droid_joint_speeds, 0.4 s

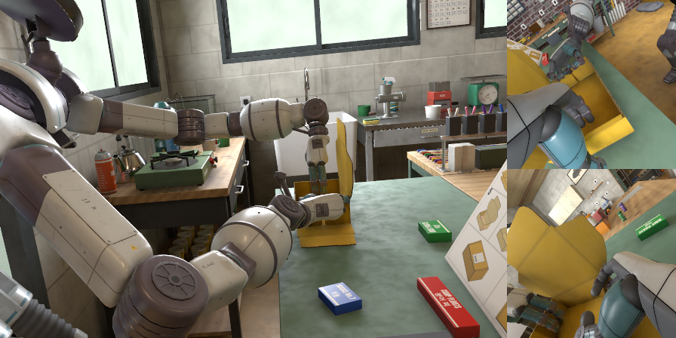R joints 70 40 -64 104 3 -23 136, 784 33 882, 24 93 -26, 96 -26 -5, 18, tips 29 29 133, 29 82 134, 9 54 91. L joints 97 35 -63 63 99 -88 -81, 835 229 869, 3 8 -100, 24 97 9, 68, tips 22 -14 153, 29 -102 155, 6 -103 154. Torso joints 421. Base. Camera 388 -1119 1280, 17 96 -23, 98 -20 -9

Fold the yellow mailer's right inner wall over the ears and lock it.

[0.00, 0.00, 0.00, 0.00, 0.00, 0.00, 0.00, 0.82, 0.000, 0.000, 0.000, 0.000, 0.000, 0.000, 0.000, 0.000, 0.000, -0.03, -0.01, -0.05, -0.03, 0.01, 0.06, -0.05, 0.40, 0.000, 0.011, 0.000, 0.000, -0.008, 0.000, 0.000, -0.007, 0.000, -0.001, 0.000, 0.000, 0.000]
